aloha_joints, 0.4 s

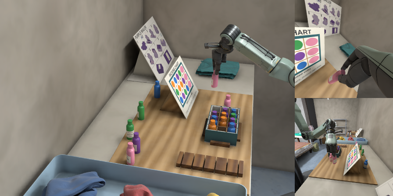R joints 52 17 101 -34 -94 51, 338 -507 175, -2 -5 -100, -39 -92 6, 5, tips 19 37 148, 22 71 150, 8 53 78, -13 50 70. Torso joints 718. Base. Camera 1314 937 908, -35 -82 -46, -92 39 0
[0.908, 0.291, 1.759, -0.597, -1.638, 0.894, 0.05, 0.019, 0.037, 0.148, 0.022, 0.071, 0.150, 0.008, 0.053, 0.078, -0.013, 0.050, 0.070, 0.718, 0.000, 0.000, 0.000]

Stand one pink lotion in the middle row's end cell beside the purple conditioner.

[0.773, 0.204, 1.989, -0.606, -1.758, 0.806, 0.00, 0.022, 0.050, 0.145, 0.024, 0.058, 0.146, 0.008, 0.054, 0.076, -0.013, 0.051, 0.067, 0.718, 0.000, 0.000, 0.000]
